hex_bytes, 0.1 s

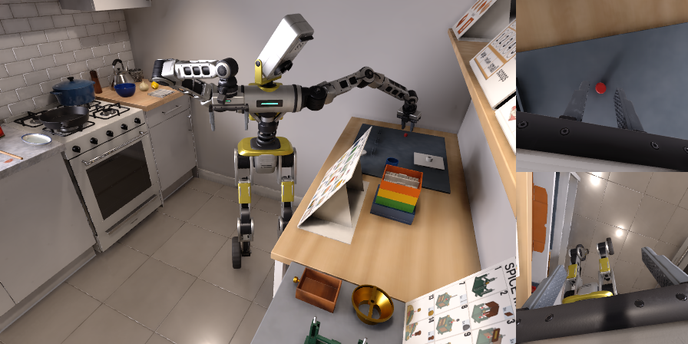R -102 448 1022, 0 100 0, -100 0 -7, 110. L 853 691 1571, 28 93 25, 65 0 -76, 37. Base. Camera 1632, 0 53 85, 100 0 0

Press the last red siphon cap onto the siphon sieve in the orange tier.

800800800800800800000800800800800800800AA7800800800
